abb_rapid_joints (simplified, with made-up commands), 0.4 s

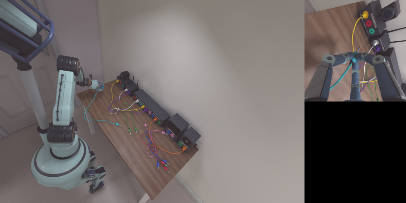R joints -56 35 110 83 -42 17, 424 405 928, 74 4 -68, 37 -85 36, 8, tips 0 -14 145, 7 4 143, -12 8 146. Torso joints 269. Base. Camera -31 -554 1889, 56 41 -72, 72 -67 18
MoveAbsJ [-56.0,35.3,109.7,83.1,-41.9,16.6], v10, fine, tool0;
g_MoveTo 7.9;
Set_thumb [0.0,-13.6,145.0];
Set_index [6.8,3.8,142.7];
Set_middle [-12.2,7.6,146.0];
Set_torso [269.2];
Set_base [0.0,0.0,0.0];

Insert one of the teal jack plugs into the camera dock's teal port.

MoveAbsJ [-49.4,40.6,101.0,76.1,-42.0,16.5], v300, fine, tool0;
g_MoveTo 0.0;
Set_thumb [-1.0,4.9,134.0];
Set_index [-3.7,-1.1,136.7];
Set_middle [10.3,-11.9,126.0];
Set_base [0.1,0.0,0.0];
